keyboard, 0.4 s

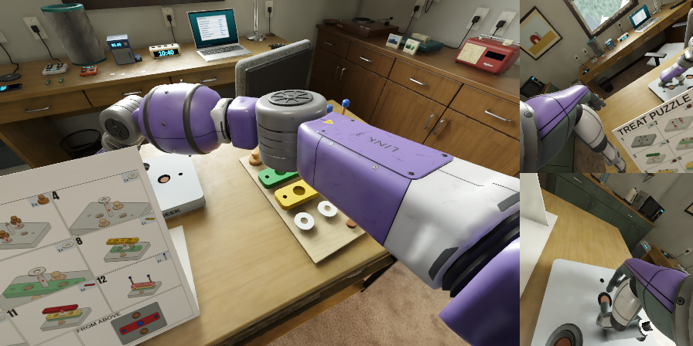R -339 403 336, 0 100 0, -99 0 11, 13, tips 17 27 107, 18 64 108, 7 45 63, -10 44 56. L -512 94 44, 0 100 0, 46 0 -89, 96, tips 15 12 123, 21 -106 124, 4 -106 125, -13 -107 122. Base. Head -27 45. Camera 442, 0 71 70, 100 0 0

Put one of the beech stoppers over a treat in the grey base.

R> d2 r62 w3 z9 thumb 0 -5 0 index -1 7 0 middle 0 -1 8 ring 0 -3 8
